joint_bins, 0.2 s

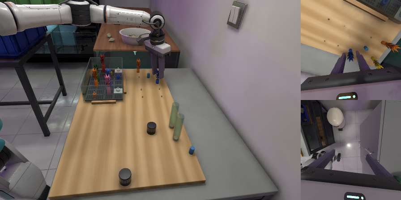R joints -32 126 30 88 121 -85 16, 460 -420 233, 0 0 -100, 0 -100 0, 128. L joints 87 60 -90 51 -94 80 35, 544 584 72, 10 9 -99, -67 74 0, 42. Torso joints 351. Base. Camera 542 -206 486, -3 81 -59, 100 8 6

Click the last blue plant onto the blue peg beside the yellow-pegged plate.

128 128 128 128 128 128 128 255 127 127 128 127 128 127 128 3 128 128 128 128
